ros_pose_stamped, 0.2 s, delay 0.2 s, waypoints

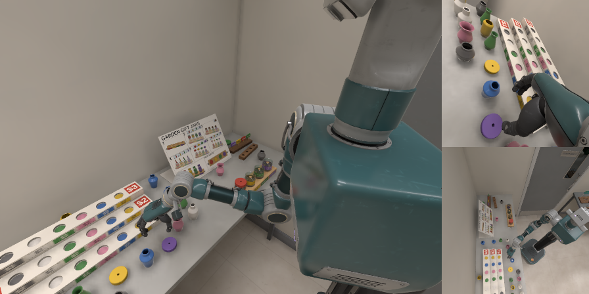R 497 -146 114, 0 0 -100, 94 34 0, 64, tips 15 7 124, 23 87 125, 6 87 125, -10 41 66, -22 39 60. Base. Camera 195 294 780, 15 -84 -53, -98 -19 3
pose: {position: {x: 0.4973, y: -0.1462, z: 0.1139}, orientation: {x: 0.575, y: 0.818, z: 0.002, w: 0.000}}
gripper: {position: 0.0643}
thumb: {thumb_x: 0.0150, thumb_y: 0.0072, thumb_z: 0.1240}
index: {index_x: 0.0235, index_y: 0.0866, index_z: 0.1255}
middle: {middle_x: 0.0063, middle_y: 0.0866, middle_z: 0.1252}
ring: {ring_x: -0.0100, ring_y: 0.0406, ring_z: 0.0656}
little: {little_x: -0.0215, little_y: 0.0387, little_z: 0.0597}
base: {forward: 0.0000, left: 0.0000, turn_left: 0.000}

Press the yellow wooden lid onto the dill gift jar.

pose: {position: {x: 0.5610, y: -0.0595, z: 0.1054}, orientation: {x: 0.578, y: 0.816, z: 0.005, w: 0.004}}
gripper: {position: 0.0651}
thumb: {thumb_x: 0.0147, thumb_y: 0.0067, thumb_z: 0.1240}
index: {index_x: 0.0234, index_y: 0.0864, index_z: 0.1255}
middle: {middle_x: 0.0066, middle_y: 0.0873, middle_z: 0.1252}
ring: {ring_x: -0.0100, ring_y: 0.0406, ring_z: 0.0657}
little: {little_x: -0.0208, little_y: 0.0387, little_z: 0.0596}
base: {forward: 0.0000, left: -0.0002, turn_left: 0.000}
